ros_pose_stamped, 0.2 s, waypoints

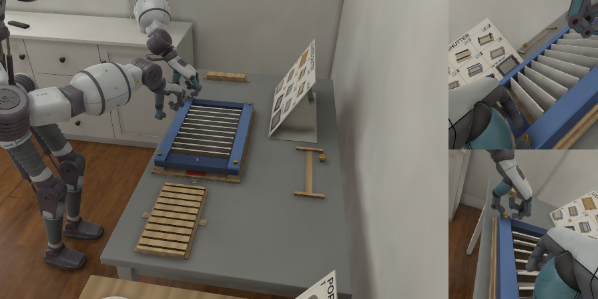R 624 -46 924, 0 -1 -100, 47 88 -1, 29, tips 24 24 134, 24 93 136, 9 55 93. L 632 201 873, 9 -2 -100, -97 22 -9, 11, tips 24 -36 133, 26 -81 135, 9 -54 91. Base. Camera 1044 -1325 1736, -13 80 -59, 99 17 0
right_pose: {position: {x: 0.6239, y: -0.0460, z: 0.9244}, orientation: {x: 0.244, y: 0.970, z: -0.003, w: 0.001}}
right_gripper: {position: 0.0294}
right_thumb: {thumb_x: 0.0240, thumb_y: 0.0238, thumb_z: 0.1337}
right_index: {index_x: 0.0244, index_y: 0.0926, index_z: 0.1355}
right_middle: {middle_x: 0.0086, middle_y: 0.0546, middle_z: 0.0930}
left_pose: {position: {x: 0.6316, y: 0.2010, z: 0.8730}, orientation: {x: -0.622, y: 0.782, z: -0.036, w: 0.029}}
left_gripper: {position: 0.0113}
left_thumb: {thumb_x: 0.0239, thumb_y: -0.0358, thumb_z: 0.1331}
left_index: {index_x: 0.0261, index_y: -0.0810, index_z: 0.1349}
left_middle: {middle_x: 0.0089, middle_y: -0.0541, middle_z: 0.0912}
base: {forward: 0.0000, left: 0.0000, turn_left: 0.000}

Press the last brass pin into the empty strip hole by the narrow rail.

right_pose: {position: {x: 0.6232, y: -0.0464, z: 0.9238}, orientation: {x: 0.244, y: 0.970, z: -0.001, w: -0.002}}
right_gripper: {position: 0.0301}
right_thumb: {thumb_x: 0.0240, thumb_y: 0.0239, thumb_z: 0.1337}
right_index: {index_x: 0.0245, index_y: 0.0936, index_z: 0.1355}
right_middle: {middle_x: 0.0086, middle_y: 0.0544, middle_z: 0.0923}
left_pose: {position: {x: 0.6493, y: 0.1965, z: 0.8804}, orientation: {x: -0.619, y: 0.785, z: -0.005, w: 0.000}}
left_gripper: {position: 0.0119}
left_thumb: {thumb_x: 0.0243, thumb_y: -0.0353, thumb_z: 0.1330}
left_index: {index_x: 0.0259, index_y: -0.0812, index_z: 0.1354}
left_middle: {middle_x: 0.0089, middle_y: -0.0539, middle_z: 0.0924}
base: {forward: 0.0005, left: 0.0000, turn_left: 0.000}
